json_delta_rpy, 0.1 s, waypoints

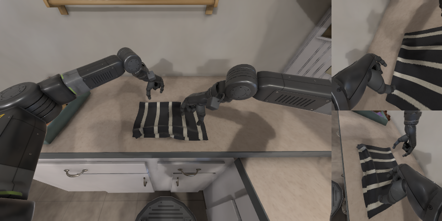R 405 -103 92, -4 3 -100, 69 72 -1, 43, tips 15 7 125, 15 87 126, 7 43 75, -10 40 66, -21 39 60. L 574 54 91, 3 4 -100, -70 71 1, 43, tips 15 -7 124, 15 -87 125, 7 -44 74, -10 -40 66, -21 -39 60. Base. Head 0 42. Camera 92 -1 434, 72 0 -69, 0 -100 0

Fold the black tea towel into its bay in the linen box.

{"right": {"position": {"x": 4.4, "y": 15.3, "z": -3.0}, "rotation": {"roll": -0.2, "pitch": -0.7, "yaw": 7.7}, "thumb": {"thumb_x": -0.1, "thumb_y": -0.2, "thumb_z": 0.0}, "index": {"index_x": 0.0, "index_y": -0.1, "index_z": 0.0}, "middle": {"middle_x": 0.0, "middle_y": -0.1, "middle_z": 0.0}, "ring": {"ring_x": -0.3, "ring_y": 0.2, "ring_z": -0.6}, "little": {"little_x": 0.3, "little_y": -0.1, "little_z": 0.1}}, "left": {"position": {"x": 3.4, "y": -14.7, "z": -3.2}, "rotation": {"roll": 0.6, "pitch": -1.2, "yaw": -8.0}, "thumb": {"thumb_x": -0.2, "thumb_y": -0.3, "thumb_z": 0.0}, "middle": {"middle_x": -0.1, "middle_y": 0.0, "middle_z": -0.7}, "ring": {"ring_x": -0.1, "ring_y": 0.0, "ring_z": -0.6}, "little": {"little_x": 0.5, "little_y": -0.2, "little_z": -0.8}}, "base": {"forward": 0.2, "left": 0.2, "turn_left": 0.0}, "head": {"pan": 0.0, "tilt": -0.7}}
